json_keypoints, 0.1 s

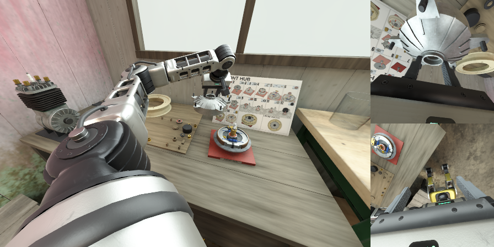R 341 26 488, 0 0 -100, 0 -100 0, 110. L 488 515 224, 27 50 -82, -87 49 1, 48. Base. Head 60 35. Camera 86 77 451, 42 71 -57, 86 -51 0
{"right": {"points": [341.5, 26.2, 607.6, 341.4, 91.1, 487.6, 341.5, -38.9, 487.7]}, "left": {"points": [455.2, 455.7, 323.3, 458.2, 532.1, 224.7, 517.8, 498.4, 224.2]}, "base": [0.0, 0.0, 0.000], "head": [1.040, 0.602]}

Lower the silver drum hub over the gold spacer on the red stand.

{"right": {"points": [340.4, 24.9, 608.0, 340.5, 90.0, 488.1, 340.5, -40.0, 488.0]}, "left": {"points": [460.7, 408.4, 332.4, 468.2, 482.0, 233.5, 519.3, 453.7, 233.5]}, "head": [1.038, 0.601]}
